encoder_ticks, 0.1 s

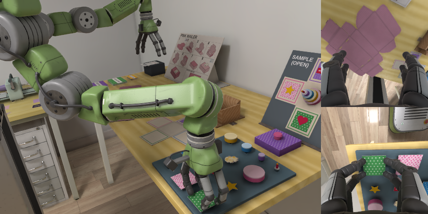R joints 44 -17 37 75 141 117 9, 337 -440 33, 0 0 -100, 4 100 0, 40, tips 18 -27 146, 18 29 147, -18 29 146, -18 -30 147. L joints 9 9 69 31 125 141 -135, 575 272 249, 0 0 -100, 31 -95 0, 126, tips 18 74 147, 18 -74 147, -18 -74 147, -18 74 147. Torso joints 812. Base. Camera 58 -827 476, 40 83 -39, 87 -48 -10
2544,1855,2472,2902,3652,3378,2154,40,18,-27,146,18,29,147,-18,29,146,-18,-30,147,2145,2150,2838,2402,3475,3649,511,126,18,74,147,18,-74,147,-18,-74,147,-18,74,147,812,0,0,2048

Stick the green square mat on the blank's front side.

2547,1860,2471,2897,3653,3377,2151,25,18,-26,146,18,24,146,-18,25,146,-18,-24,146,2145,2151,2838,2401,3475,3649,511,126,18,74,147,18,-74,147,-18,-74,147,-18,74,147,812,0,0,2048
